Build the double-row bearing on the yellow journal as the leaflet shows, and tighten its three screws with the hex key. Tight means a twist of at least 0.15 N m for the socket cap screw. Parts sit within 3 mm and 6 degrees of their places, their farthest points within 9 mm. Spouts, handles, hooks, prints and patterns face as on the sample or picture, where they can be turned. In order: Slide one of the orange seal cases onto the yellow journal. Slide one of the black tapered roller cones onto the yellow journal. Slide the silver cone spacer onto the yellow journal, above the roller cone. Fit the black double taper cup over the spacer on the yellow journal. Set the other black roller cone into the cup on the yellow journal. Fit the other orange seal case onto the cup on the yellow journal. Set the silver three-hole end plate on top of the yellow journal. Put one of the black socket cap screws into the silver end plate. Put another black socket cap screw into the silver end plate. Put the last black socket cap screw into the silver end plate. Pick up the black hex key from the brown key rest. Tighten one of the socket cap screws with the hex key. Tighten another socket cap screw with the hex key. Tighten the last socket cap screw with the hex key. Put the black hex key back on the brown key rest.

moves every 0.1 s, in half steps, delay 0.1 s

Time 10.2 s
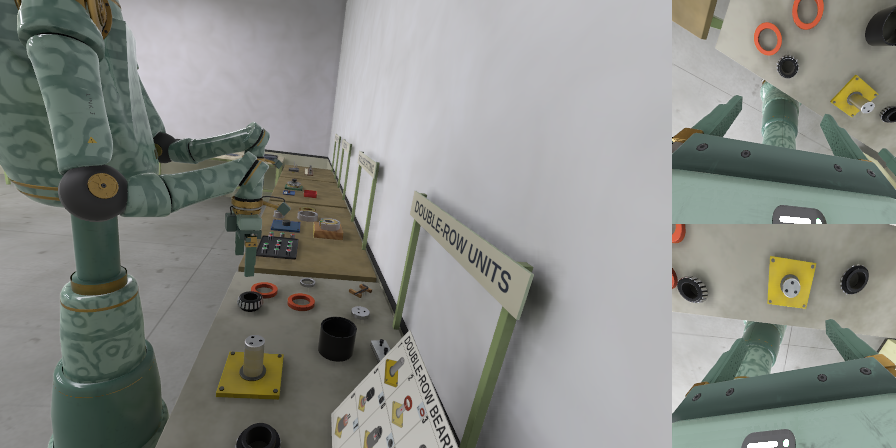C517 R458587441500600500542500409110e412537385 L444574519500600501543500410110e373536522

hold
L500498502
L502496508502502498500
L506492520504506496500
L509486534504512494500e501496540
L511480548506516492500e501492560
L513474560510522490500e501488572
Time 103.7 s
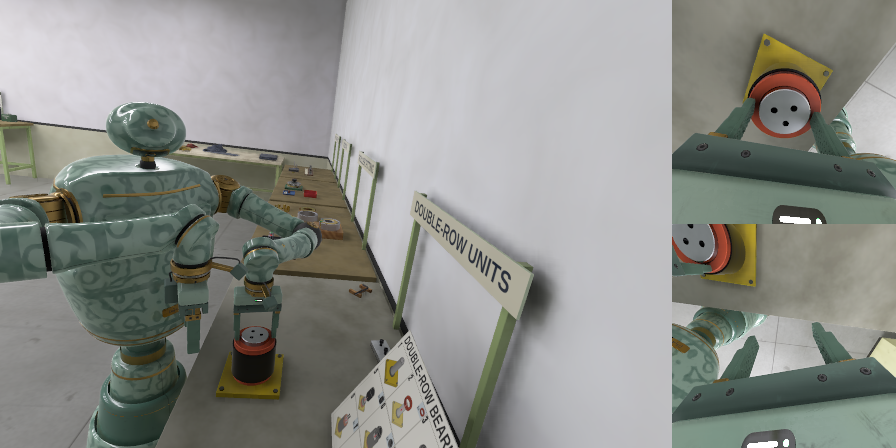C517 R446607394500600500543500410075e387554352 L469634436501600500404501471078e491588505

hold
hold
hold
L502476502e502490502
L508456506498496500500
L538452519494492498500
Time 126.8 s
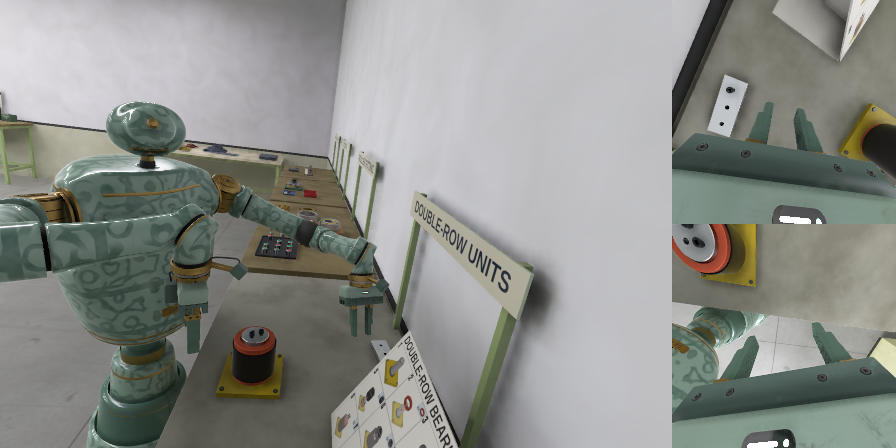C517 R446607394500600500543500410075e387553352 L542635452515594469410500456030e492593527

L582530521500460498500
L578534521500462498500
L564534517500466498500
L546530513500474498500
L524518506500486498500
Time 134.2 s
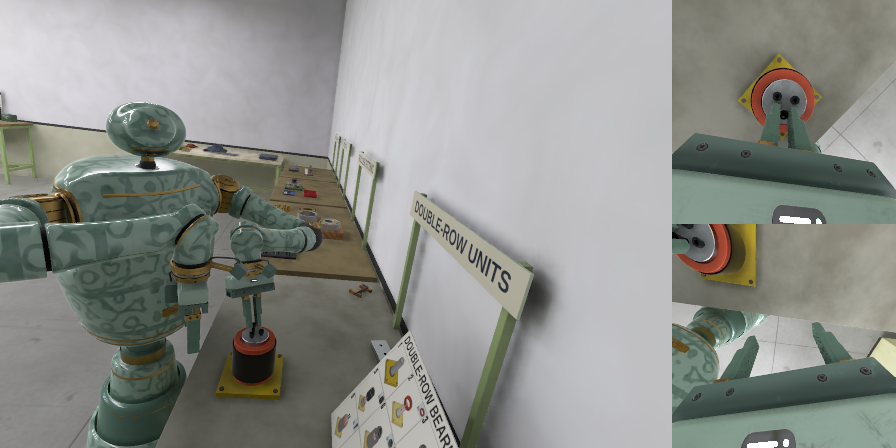C517 R446607394500600500543500410075e387554352 L468628439521594472419501442012e492591515

L500510500
L500510500
hold
hold
L498500500500500500510
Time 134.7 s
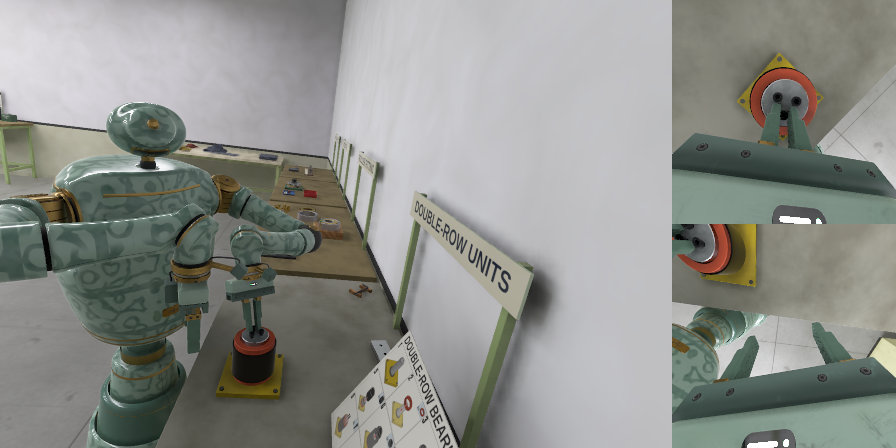C517 R446607394500600500543500410075e387554352 L468630439521594472419501442012e491593516

L498500500500500500507e496508500
L498498502
hold
hold
hold
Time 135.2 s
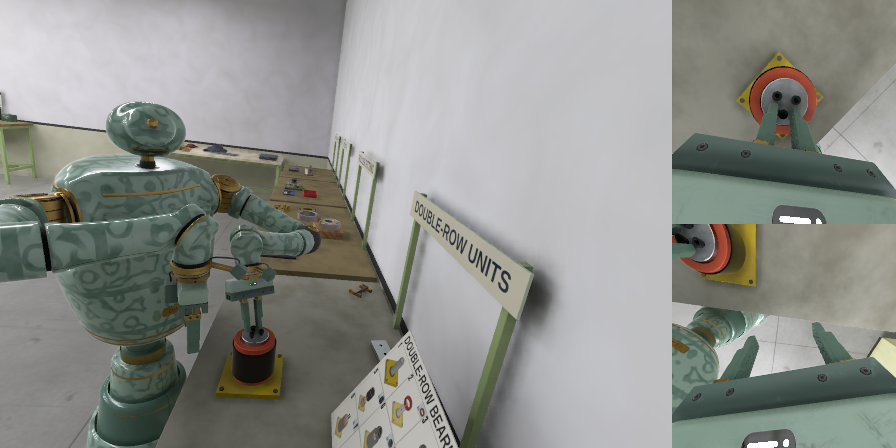C517 R446607394500600500543500410075e387554352 L467630439521594472419501442019e491594516

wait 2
L502480504500498500500
L510464514500494500500
L529474544502482502500
L549494577506470504500
L560508595506464506500e502486594
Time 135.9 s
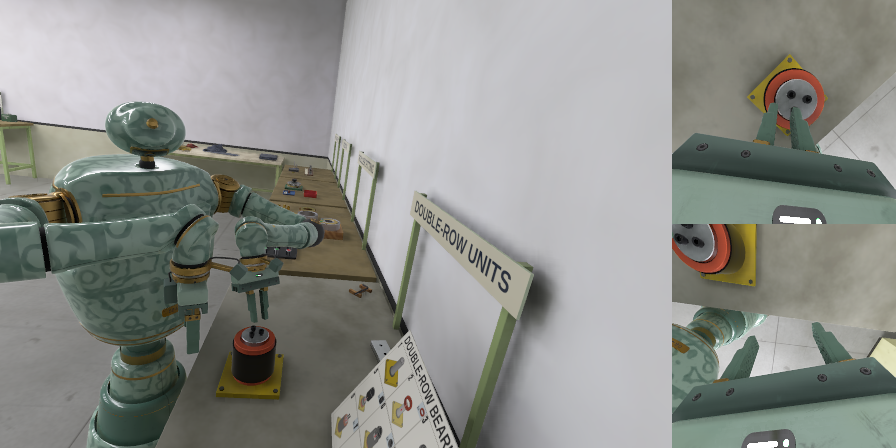C517 R446607394500600500543500410075e387554352 L473626447523594476426501432019e494588524

L562512599506462506500e494492602
L560516599506460506500e486492602
L560518597506460506526
L560520597504460506500
L562520597504462506500
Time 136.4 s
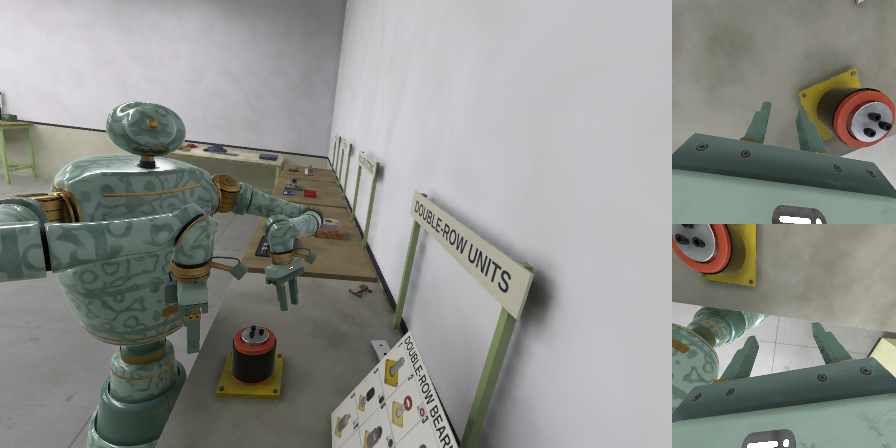C517 R446607394500600500543500410075e387554352 L490630473523597488455500411045e490585550

L560518597504462506500
L558518595504462506500
L558520595502460506500
L560520595502460508500
L560520595502462508500
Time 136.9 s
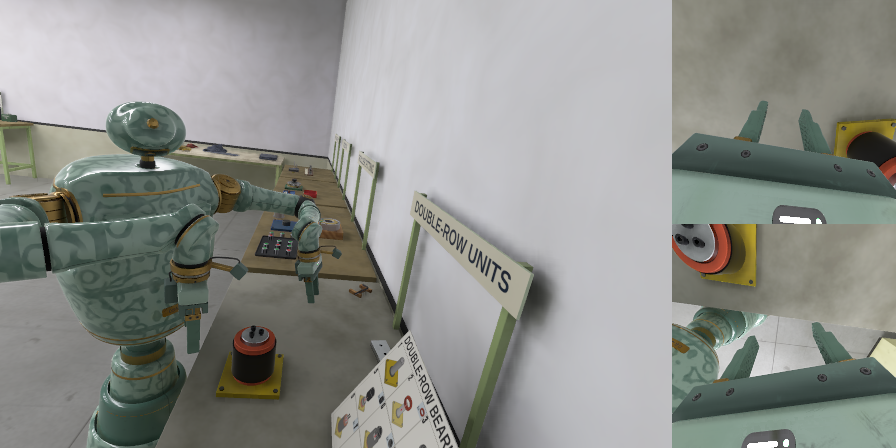C517 R446607394500600500543500410075e387554352 L506636498519598497489500401045e480580570

L558520595500462508500
L558520593500462506500
L558518593500462506500
L558520593500462508500
L560520593498460508500
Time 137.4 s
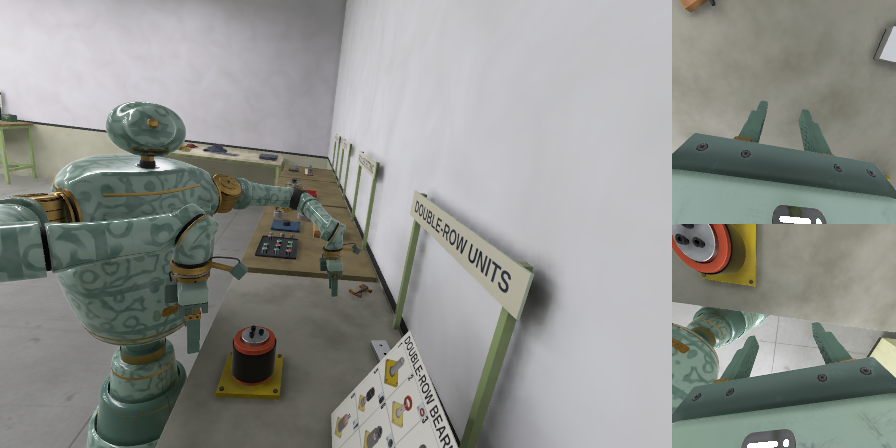C517 R446607394500600500543500410075e387553352 L522641523512599502523500403045e473575579

L558520593498460506500
L559518591498462506500
L559518591496462506500
L561518591496462506500
L561518589496462504500
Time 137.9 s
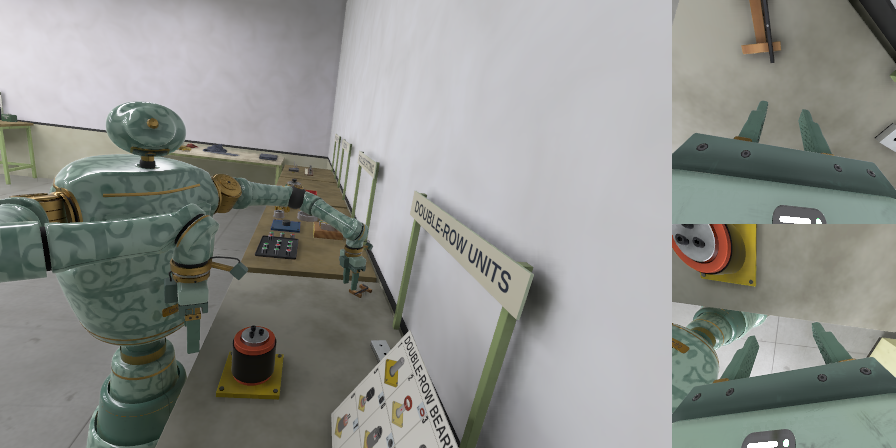C517 R446607394500600500543500410075e387553352 L538646548504600502556499417045e473576579

L557518583496464504500
L545514567498472504500
L533508549498480502500
L518504524500488500500
hold
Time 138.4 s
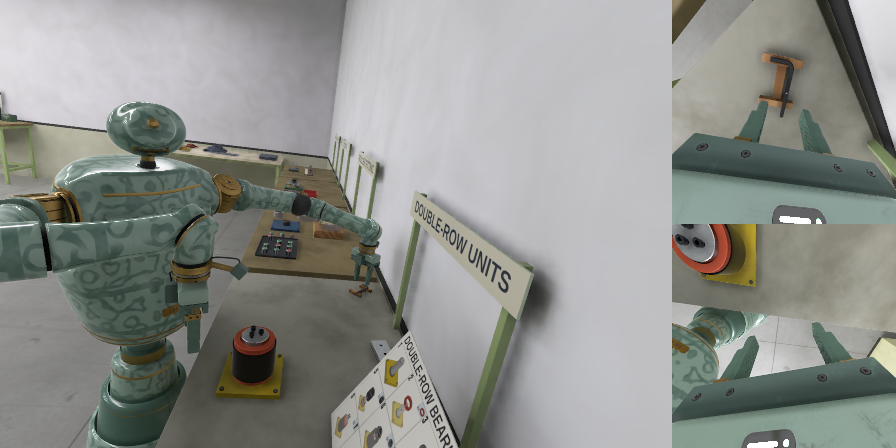C517 R446607394500600500543500410075e387553352 L549650564500600499574499433045e478580573

hold
hold
L504518500500500500480
L506536502500498500500
L506542502
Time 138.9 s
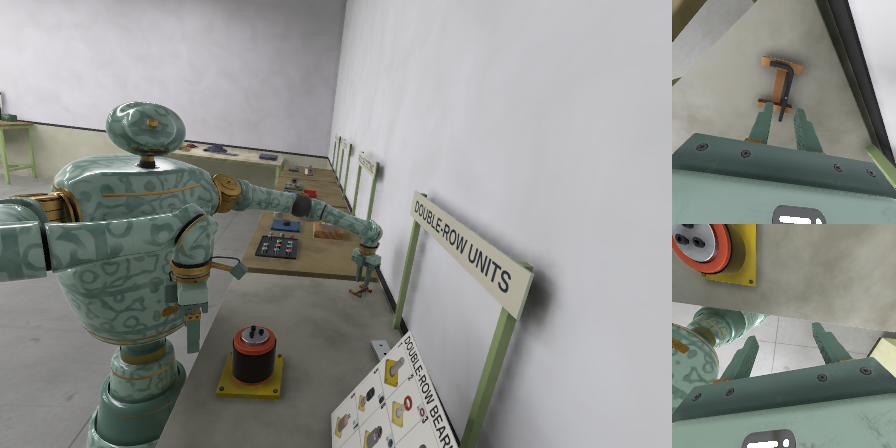C517 R446607394500600500543500410075e387553352 L549653564501600500574500433025e479582571

L502538500
L500534500
L500528500
L500516500
hold
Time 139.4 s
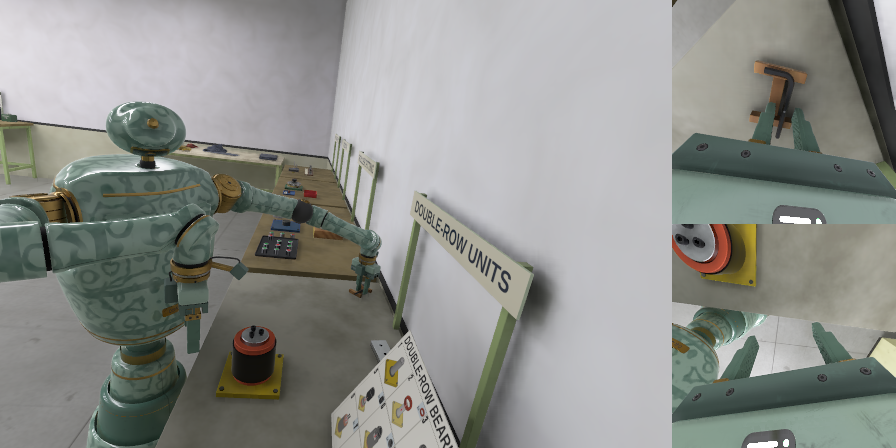C517 R446607394500600500543500410075e387553352 L550661564500600500574500433025e480586568

hold
L500498500500498500475
L500500500
hold
hold
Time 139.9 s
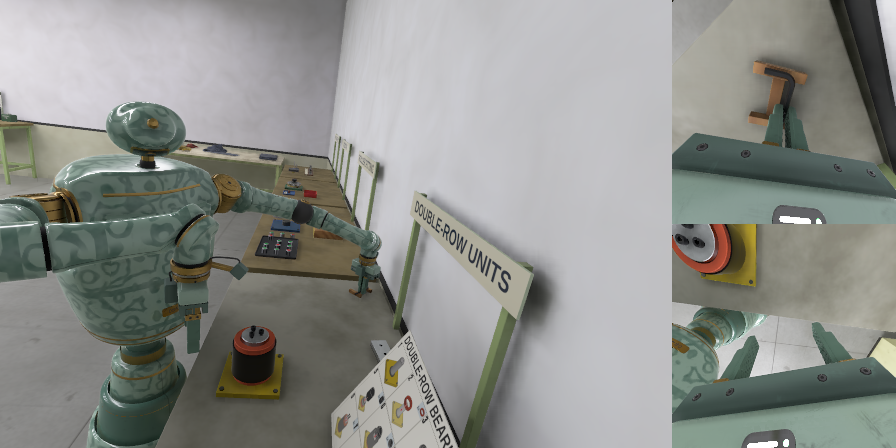C517 R446607394500600500543500410075e387553352 L550661564500600500575500434005e480586568

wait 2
L498480498500504498500
L496460492502510496500
L490454476506520494500
L483460458508530492500
L479468448508536490500
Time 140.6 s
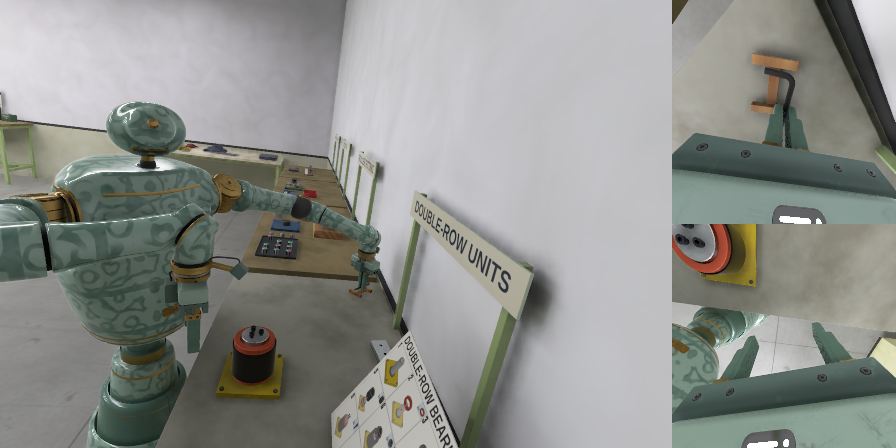C517 R446607394500600500543500410075e387553352 L548654559505600504565499424005e477581574

L477474444508538490500
L477476442506538488500
L479478440506538488500
L479480440506538488500
L479482440504536488500
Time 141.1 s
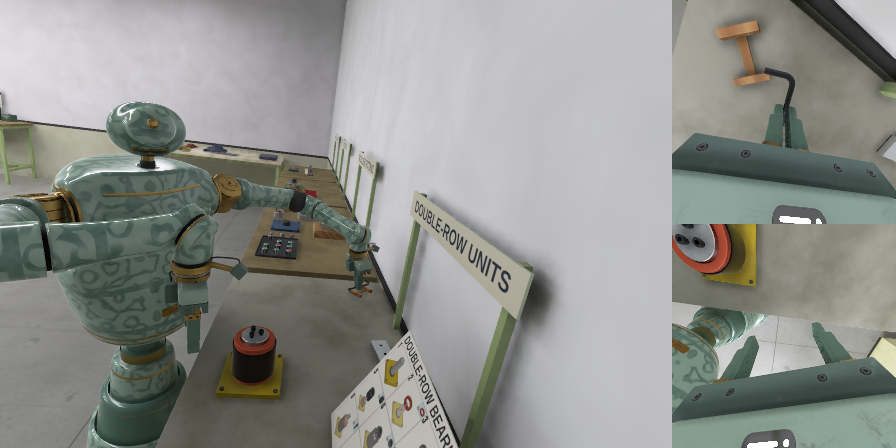C517 R446607394500600500543500410075e387553352 L543648543518598506535500406005e474578578

L479482440502536488500
L479482438502538486500
L477482436502538486500
L477482436502536486500
L479482436500536486500
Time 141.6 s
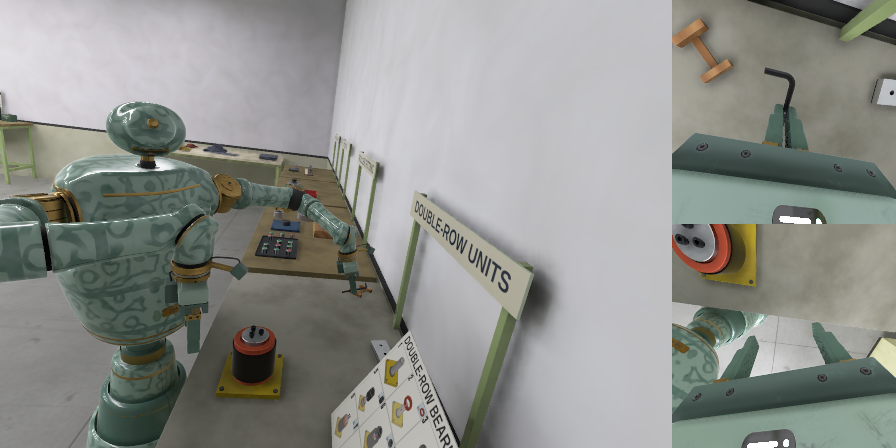C517 R446607394500600500543500410075e387553352 L538643528530595502505500400005e473577579

L479484436498538486500
L477484434498538488500
L477482434496538488500e506498494
L477482432496538486500
L477484434494536486500
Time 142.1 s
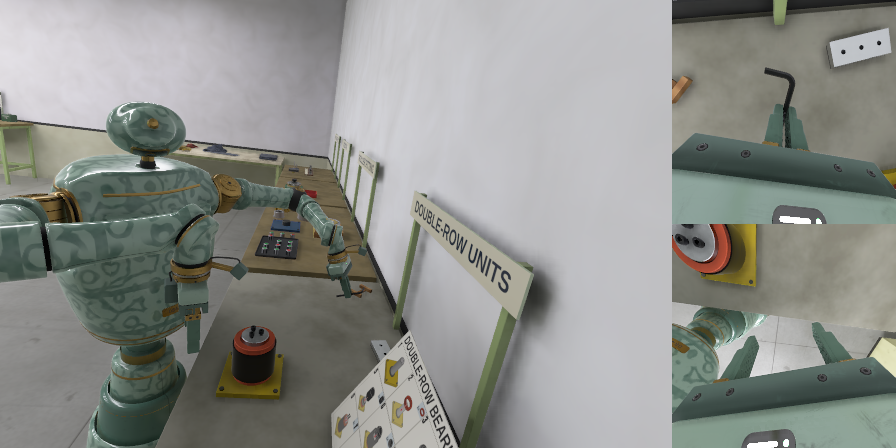C517 R446607394500600500543500410075e387554352 L532639511540591488471500404005e474577579

L475484434494536488500
L475482434494538488500
L475482432492538488500
L473484432490538490500
L473484434490536490500
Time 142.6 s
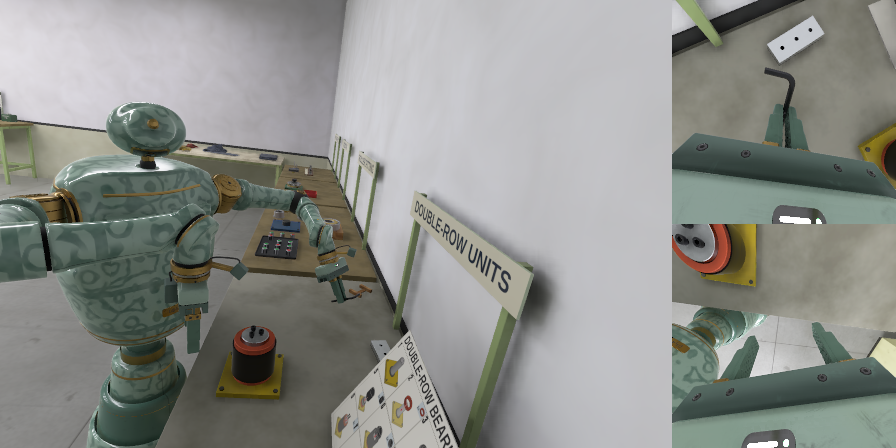C517 R446607394500600500543500410075e387554352 L525635493543585469441501419005e475579577

R502498502 L473482432490538490500
R518498512506506502500 L473482432490538490500
R536500525512514506500 L473482432490538492500
R555500539520522508500 L471484434488538492500
R569498547524526508460 L471482434488536494500
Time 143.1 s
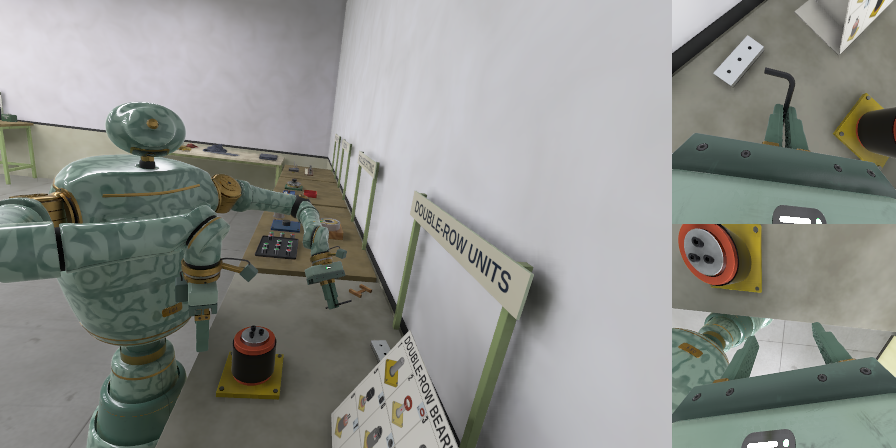C517 R453607399496600508535509407075e394554355 L517630473534577447415501447005e478583572

R575498549526528506500 L469482433486536494500
R575498549526530504500 L469482433486538494500
R577498551526530504500 L469482433486538496500e516508472
R577498551528528502500 L469480433486538498500
R579496549528528500500 L469480433486538498500
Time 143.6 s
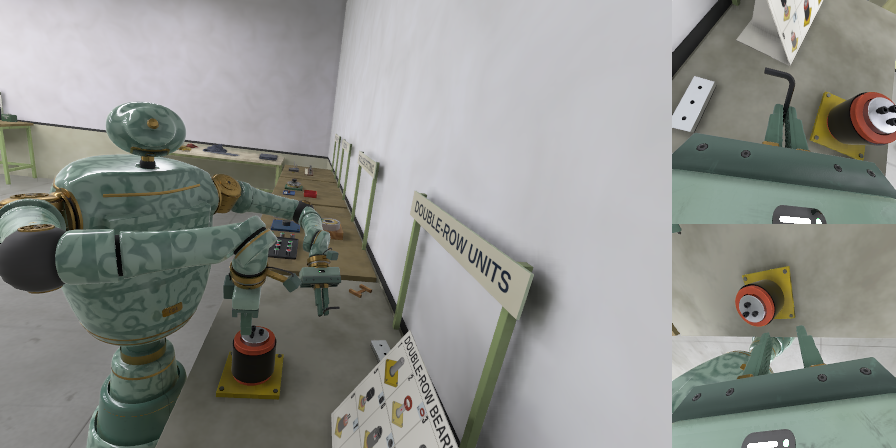C517 R471606411495595530511530405035e406556363 L510626457519570431403501475005e482586566

R579496549528530498500 L467480435486538498500
R579496549526530498500 L467478435486538498500
R577496549526528496500 L467480437486536500500
R567498541522524496500 L469480443486534500500
R554498531518520496500 L473482454488528500500
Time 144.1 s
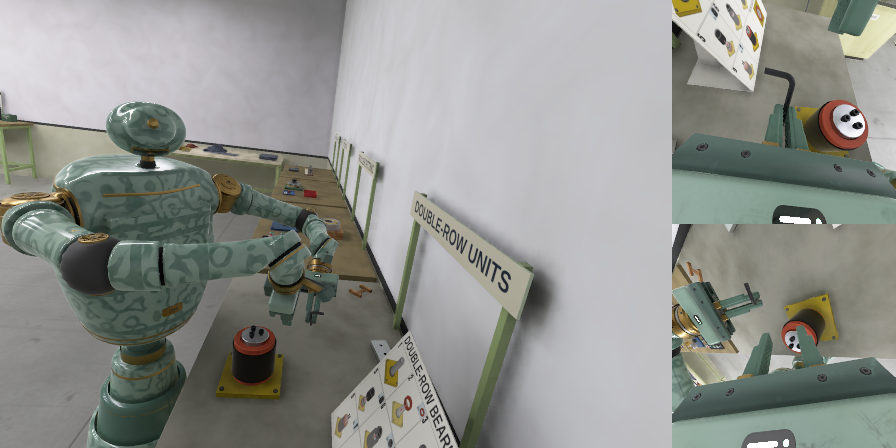C517 R493605424507585553487553416035e419564377 L501621438492560420401501511005e487591552

R530498516510512496500 L484488474494516500500
R510498506 L494496492498506500500
hold
hold
R500498500
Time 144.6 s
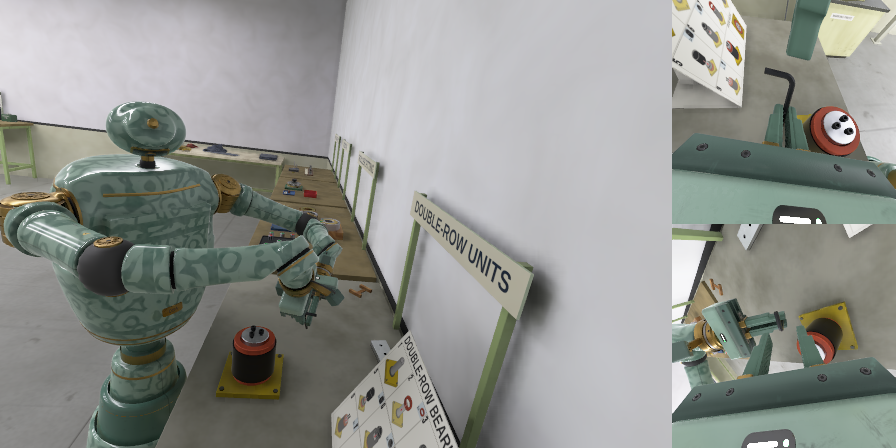C517 R497605426511582556484557420035e420565379 L499620435486557419402501518005e488593549

hold
hold
L500500502
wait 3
R500512510
R502524522
R502532528
R502532528
